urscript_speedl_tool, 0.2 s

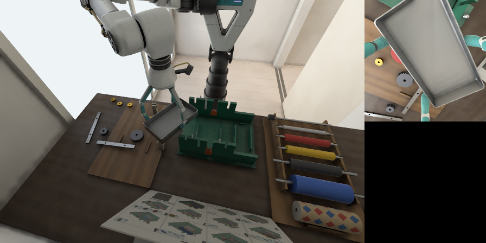R -69 450 400, -1 100 0, -25 0 -97, 128, tips 0 -69 200, 63 36 200, -60 35 199. Base. Camera 644, -3 77 63, 100 4 0

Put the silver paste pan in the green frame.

speedl(in_tool([0.244, -0.109, 0.002, 0.01, -0.01, -0.99]), a=5)
rq_move(91)
set_thumb([0.000, 0.000, 0.000])
set_index([0.000, 0.000, 0.000])
set_middle([0.000, 0.000, 0.000])
set_base([0.000, 0.000, 0.00])
